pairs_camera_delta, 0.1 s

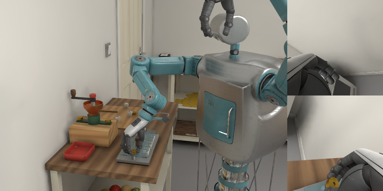R -39 224 1169, 0 96 30, -90 13 -42, 17, tips 15 32 124, 25 61 126, 7 66 125. L 194 -171 762, -1 95 30, 88 -13 45, 45, tips 15 -17 124, 21 -77 125, 4 -77 125. Base. Camera 1471, 1 -95 -30

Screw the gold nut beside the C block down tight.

R: position x=-1 y=+0 z=+1 rotation rx=+0.4 ry=+16.2 rz=+5.0 grip=-15 thumb thumb_x=+1 thumb_y=+20 thumb_z=-7 index index_x=-3 index_y=-12 index_z=-4 middle middle_x=-1 middle_y=-9 middle_z=-3 | L: position x=+0 y=+0 z=+0 grip=+1 thumb thumb_x=+0 thumb_y=+0 thumb_z=+0 index index_x=+0 index_y=+0 index_z=+0 middle middle_x=+0 middle_y=+0 middle_z=+0 | base forward=+0 left=+0 turn_left=+0.0
